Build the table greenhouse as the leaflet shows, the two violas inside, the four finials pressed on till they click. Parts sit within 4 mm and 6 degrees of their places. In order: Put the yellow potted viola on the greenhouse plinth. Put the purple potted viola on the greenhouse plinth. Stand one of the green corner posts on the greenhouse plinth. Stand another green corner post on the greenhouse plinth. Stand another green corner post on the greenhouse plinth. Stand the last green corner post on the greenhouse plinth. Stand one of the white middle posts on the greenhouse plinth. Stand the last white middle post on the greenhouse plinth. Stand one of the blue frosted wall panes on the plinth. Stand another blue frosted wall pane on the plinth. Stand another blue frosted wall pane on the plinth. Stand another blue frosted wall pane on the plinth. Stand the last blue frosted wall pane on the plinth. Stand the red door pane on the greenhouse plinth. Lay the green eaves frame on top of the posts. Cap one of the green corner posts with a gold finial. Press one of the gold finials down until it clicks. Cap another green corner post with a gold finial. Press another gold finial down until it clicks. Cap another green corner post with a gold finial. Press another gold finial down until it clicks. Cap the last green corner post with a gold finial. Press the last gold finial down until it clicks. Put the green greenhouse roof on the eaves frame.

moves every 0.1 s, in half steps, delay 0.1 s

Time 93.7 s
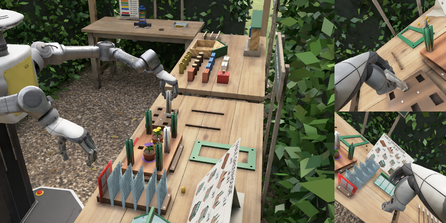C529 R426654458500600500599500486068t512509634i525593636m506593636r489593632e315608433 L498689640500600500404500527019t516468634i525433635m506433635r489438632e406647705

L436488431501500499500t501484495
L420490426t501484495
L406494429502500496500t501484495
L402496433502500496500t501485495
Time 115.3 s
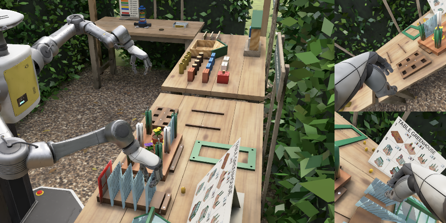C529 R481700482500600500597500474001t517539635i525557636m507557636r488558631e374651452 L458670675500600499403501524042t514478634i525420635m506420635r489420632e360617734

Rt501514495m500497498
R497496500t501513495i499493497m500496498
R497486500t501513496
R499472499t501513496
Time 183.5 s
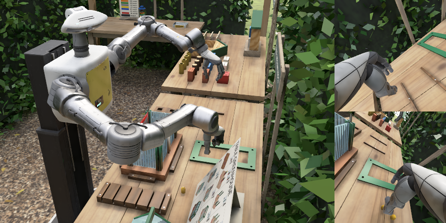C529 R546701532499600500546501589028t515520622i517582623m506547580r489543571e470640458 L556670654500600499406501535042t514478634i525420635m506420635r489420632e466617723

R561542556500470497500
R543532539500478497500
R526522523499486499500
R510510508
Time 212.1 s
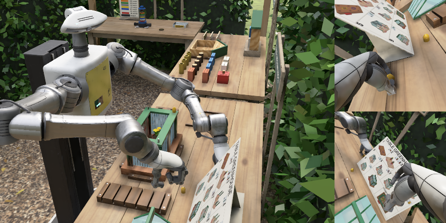C529 R498670441500600501597500526019t516526622i517576623m507547580r489544571e387605430 L551728518500600499481500598004t517464623i519434624m507453580r489457571e515674625

L498496504t501486495i502514493
L498486504t501487495i502513494m500500496r500500497
L497472503t501487495m500500497r500500497
L493448501t501487495m500500497r500500497
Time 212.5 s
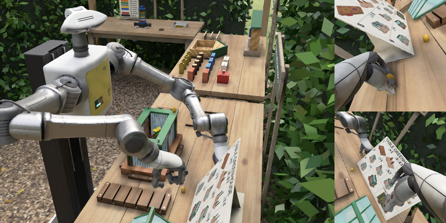C529 R498670441500600501597500526019t516526622i517576623m507547580r489544571e387605430 L551726518500600499481500598002t518463622i519435623m507453576r489456568e515674626

L486426502500504500500t501487496m500500497r500500497
L470410506500508500500t501487496m500500497r500499497
L453408507500512500500t501487496m500500497r500499497
L437410508500516500500t501487495m500500497r500499497
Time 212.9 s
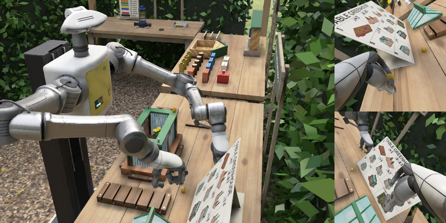C529 R498670441500600501597500526019t516526622i517576623m507547580r489544571e387605430 L547711519500600499485501599002t518462622i519435623m507453572r489456564e518669628

L426418510501520501500t501487495m500500497
L417424510501524501500t501487495m500499498r500499498
L413432511501524501500t501487496m500499498e512464508
L409436512501526501500t501487496m500499499r500498499
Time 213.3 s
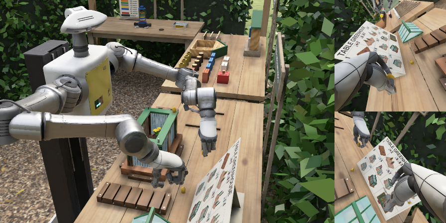C529 R498670441500600501597500526019t516526622i517576623m507547580r489544571e387605430 L530694520501600500501500600003t518462622i519435623m507452568r489455561e521660632

L406440512501526501500t500487496
L403444512500526503500t500487495
L400448512500526503500t500487495
L397452512500528503500t500487495
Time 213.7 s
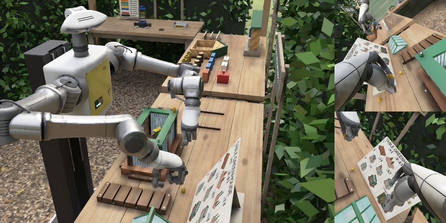C529 R498670441500600501597500526019t516526622i517576623m507547580r489544571e387605430 L511683522501600499519500598003t518462622i519435623m507452568r489453560e522655632

L397456512501528501500t500487496
L403464512501526501500t500487496
L416474511501524501500t500487496
L437486508501518501500t500487495
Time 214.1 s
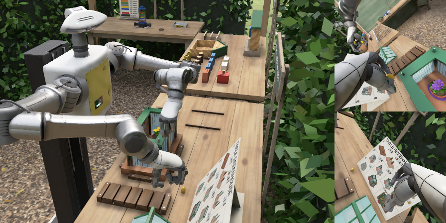C529 R498670441500600501597500526019t516526622i517576623m507547580r489544571e387605430 L494676524501600500534500594003t518462622i519435623m507452568r489453560e523652629

L460494506500512503500t500487495
L480500505t500487495
Lt500487495
Lt500487495
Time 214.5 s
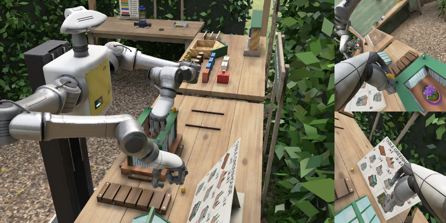C529 R498670441500600501597500526019t516526622i517576623m507547580r489544571e387605430 L487675524500600500541500591003t518462622i519435623m507452568r489453560e523651627

Lt500487495
Lt500487496
L500508503499500501500t500487496
L503518503497500503500t500487496
L503526503t500487495
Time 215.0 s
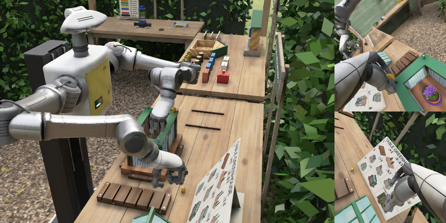C529 R498670441500600501597500526019t516526622i517576623m507547580r489544571e387605430 L487677524499600499541501591003t518462622i519435623m507452568r489453560e523653628

L503524503497500500500t500487495
L500522503t500487495
L497516503t500487495
L497510503t500487495
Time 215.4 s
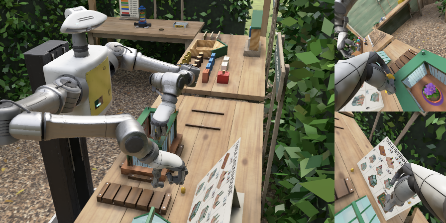C529 R498670441500600501597500526019t516526622i517576623m507547580r489544571e387605430 L487681524499600498541502591003t518462622i519435623m507452568r489453560e522656629

Lt500487495
Lt500487496
Lt500487496
Lt500491497i502510496
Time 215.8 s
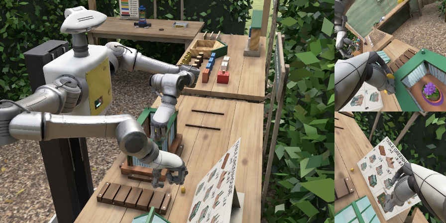C529 R498670441500600501597500526019t516526622i517576623m507547580r489544571e387605430 L487682524499600498541502591003t518462622i519435623m507452568r489453560e522657629

L500504503t500497499i501504499
L500510503t500500499i500499500
Lt500501500
hold
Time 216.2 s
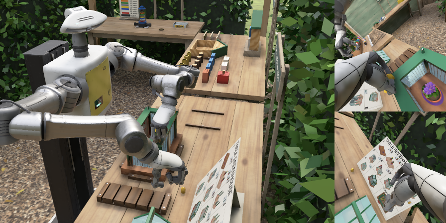C529 R498670441500600501597500526019t516526622i517576623m507547580r489544571e387605430 L487684524499600498541502591005t517464622i518433624m507452568r489453560e521658629

Lt500501500i500500499
L498496504t500503500i500497500
L498490504t499504499i499496499
L500484503
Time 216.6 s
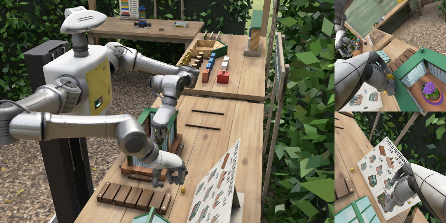C529 R498670441500600501597500526019t516526622i517576623m507547580r489544571e387605430 L487683525499600498541502591009t517467622i518431623m507452568r489453560e522658630

L497474500501500499500t500502500i500499500m500501505r500502505
L494468500504500499500t500499501i500501501m500501513r500503511
L494474500503500497500t500497501i500503501r500503510
L499484501501500499500t500496500i500504500m500500507
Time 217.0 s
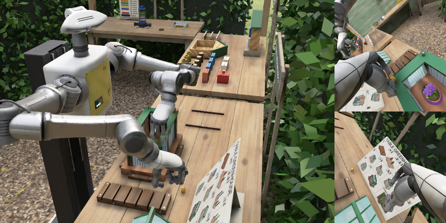C529 R498670441500600501597500526019t516526622i517576623m507547580r489544571e387605430 L487678524500600500541500591009t517467622i518431624m507453579r489456570e523653627

L498494504t501495500i501505500
L498498504t501495500i501505500
L497502503t501495500i501505500
L499504501t501495500i500505500
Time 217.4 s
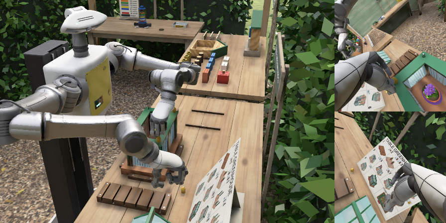C529 R498670441500600501597500526019t516526622i517576623m507547580r489544571e387605430 L487678524500600500541500591000t518461622i519436624m507453580r489457571e523653627

L499506501t501495500i500505500
L500508503t501495500i500505500
L498512504t501496500i501505500
L498514504t500498499i500503498
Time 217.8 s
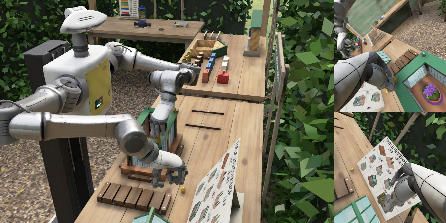C529 R498670441500600501597500526019t516526622i517576623m507547580r489544571e387605430 L487679524500600500541500591000t518457622i519440624m507453580r489457571e522654627

L498518504t500495498i501505497m500500498r500500498
L500522503m500500497r500500497
Lm500500497
Lm500500497r500499498
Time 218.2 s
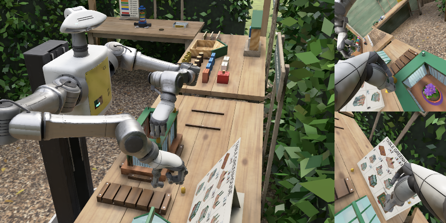C529 R498670441500600501597500526019t516526622i517576623m507547580r489544571e387605430 L487680524500600499541501591000t518458621i519440623m507453577r489456568e522654628

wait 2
L500504503t500497500i500503500
L503490503t500501500i500501500m500500501r500501501
L517472501500494500500i500499500
L537460502500486500500t500502500i500497500
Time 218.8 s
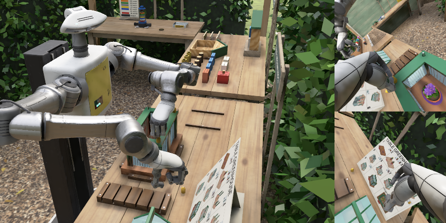C529 R498670441500600501597500526019t516526622i517576623m507547580r489544571e387605430 L487679524500600500541500591000t518457621i519441623m507453576r489456568e522654627

L567478509500474500500t499506500i499494500m500500502r500500501
L592508519500466500500t498510501i498491500m500500502r500500502
L605528530500464500500t498512501i498489500m500500502r500500502
L606536537501466499500t498513501i499488501m500500502r500500502
